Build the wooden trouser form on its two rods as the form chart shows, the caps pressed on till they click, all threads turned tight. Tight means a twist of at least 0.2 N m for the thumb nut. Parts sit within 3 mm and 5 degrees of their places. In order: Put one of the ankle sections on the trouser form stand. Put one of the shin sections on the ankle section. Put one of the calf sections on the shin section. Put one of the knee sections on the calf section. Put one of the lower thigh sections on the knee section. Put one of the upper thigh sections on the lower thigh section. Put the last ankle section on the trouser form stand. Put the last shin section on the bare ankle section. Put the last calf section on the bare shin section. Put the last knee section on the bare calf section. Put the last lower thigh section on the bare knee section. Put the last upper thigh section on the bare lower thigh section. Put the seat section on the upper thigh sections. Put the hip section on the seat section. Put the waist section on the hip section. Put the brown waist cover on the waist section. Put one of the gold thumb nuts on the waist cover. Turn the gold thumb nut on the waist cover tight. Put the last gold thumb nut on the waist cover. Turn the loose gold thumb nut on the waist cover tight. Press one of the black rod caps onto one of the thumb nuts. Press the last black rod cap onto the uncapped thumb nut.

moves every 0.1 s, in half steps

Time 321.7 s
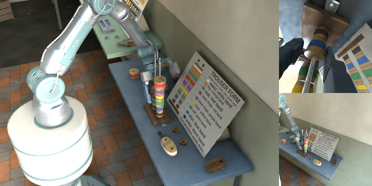C536 R518742559522584450592500540047e457610559

R495470513
R490446531
R485426559
R485424585502500499500
R496454609502498499500
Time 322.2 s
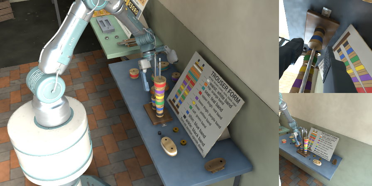C536 R515728571523584451592499540047e449605561

R504490623501498497503
R512512630501498497500
R513516632501498497500
R513516632503498497500
R512518630503498497500
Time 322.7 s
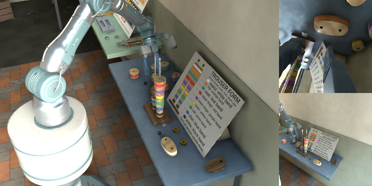C536 R518729605525584452591497541050e451619578

R512526621503498497500
R514538605503496497500
R509552566
R507556525
R505538502
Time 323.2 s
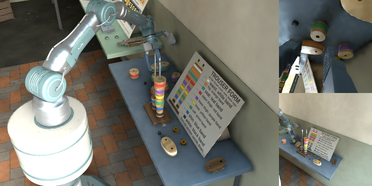C536 R521740628527584453590495543050e453638592

hold
R499498498
hold
R498500496
R499514494
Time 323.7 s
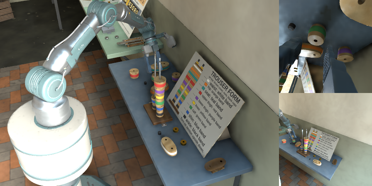C536 R521743628527584453590495543050e454639592

R499530492
R499540492
R499540492
R499532492
R499522494
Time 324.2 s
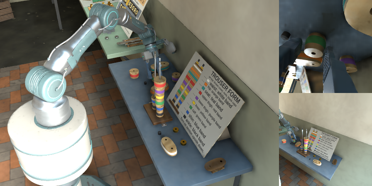C536 R521752626527584453590495543050e455644593

R500510496
hold
hold
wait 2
R499498498500500500485
hold
